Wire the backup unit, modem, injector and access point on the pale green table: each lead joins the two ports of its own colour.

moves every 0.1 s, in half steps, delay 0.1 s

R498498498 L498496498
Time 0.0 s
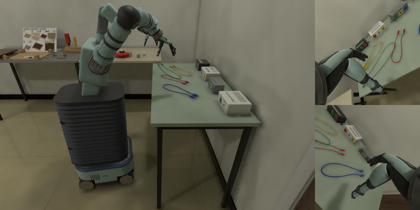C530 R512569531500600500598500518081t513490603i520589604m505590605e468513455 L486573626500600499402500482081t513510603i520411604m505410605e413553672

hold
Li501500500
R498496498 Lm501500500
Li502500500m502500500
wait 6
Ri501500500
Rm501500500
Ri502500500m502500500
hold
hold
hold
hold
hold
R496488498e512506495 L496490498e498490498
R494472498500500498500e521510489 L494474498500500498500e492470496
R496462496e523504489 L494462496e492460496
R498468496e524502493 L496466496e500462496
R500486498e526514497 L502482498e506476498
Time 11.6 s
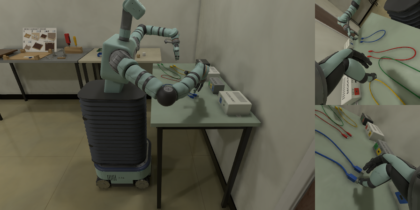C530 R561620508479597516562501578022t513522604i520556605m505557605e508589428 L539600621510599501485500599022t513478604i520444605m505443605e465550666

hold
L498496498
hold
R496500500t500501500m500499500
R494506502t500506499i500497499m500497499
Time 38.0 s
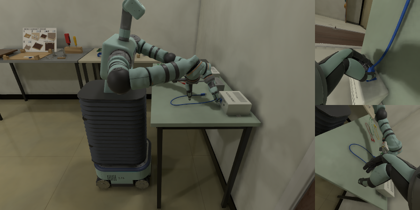C530 R539599446510600498515500599026t513520605i520559606m506559606e465559400 L589626489550587501498499600013t513476605i520451606m505450605e521587567

Lt502481493
Li499508497
Li498508497
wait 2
L498496502t503471487i498514495m500514493
L500496504t506459474i497521489m499521487
L504498506t506458473
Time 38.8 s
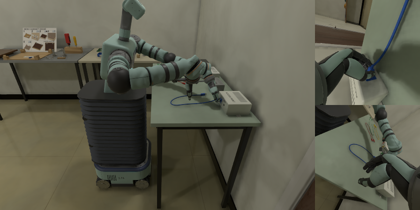C530 R539599446510600498515500599026t513520605i520559606m506559606e465559400 L590626489550587501498499600009t513473604i520451605m507451605e521587567

L508498508t506458472i496522489m496522487
L513498509
L517500511
L517500511
L517502511
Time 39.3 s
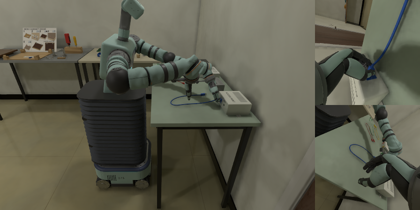C530 R538598446510599498515500599026t513520605i520559606m506559606e465560400 L590626489550587501499500600008t515471604i520450605m507450605e521586565

L517502511
hold
hold
L504498506t501476489i498512495m498512494
L496494502t499500500i500501500m500501500
L496494500t500501500i500499500m500499500
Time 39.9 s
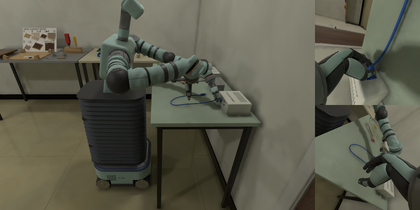C530 R538598446510599498515500599026t513520605i520559606m506559606e466560400 L590626489550587501499500600009t515471604i520450605m507450605e521586565

Lt500501500i500498500m500499500
L494494502t500501500i500498500m500498500
L492496502t500501500i500497500m500498500
L492498502t499504500i500495500m499495500
L492498502t498504500i500497500m499496500
